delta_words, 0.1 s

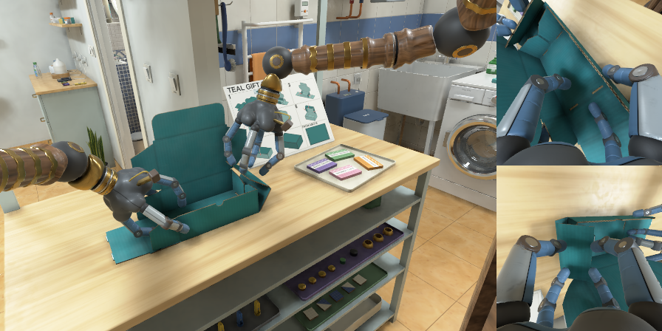R -18 399 814, -32 93 -20, -93 -26 26, 69, tips 0 -46 179, 43 0 179, 0 42 179, -43 0 179. L -216 470 687, 58 73 37, 54 0 -84, 145, tips 0 71 180, 35 0 179, 2 -93 182, -42 0 178. Base. Camera 1377, -2 44 90, 100 4 0

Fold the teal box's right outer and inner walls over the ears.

R right 7 up 1 away 4 tipleft 1 open 1t500502500i501500500m500502500r499500500 L down 4 tipright 1 close 16t500494499i500500500m499506501r488501502
